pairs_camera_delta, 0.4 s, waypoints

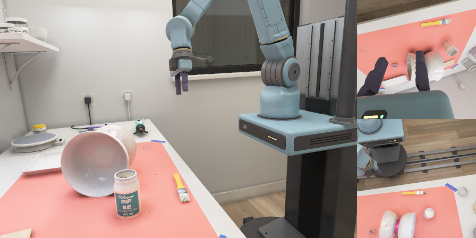R 19 -101 787, 7 100 -6, 33 -8 -94, 52. Camera 1078, -5 -98 -21

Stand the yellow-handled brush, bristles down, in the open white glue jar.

position x=-19 y=+44 z=-6 rotation rx=-4.9 ry=+21.3 rz=-3.6 grip=-3
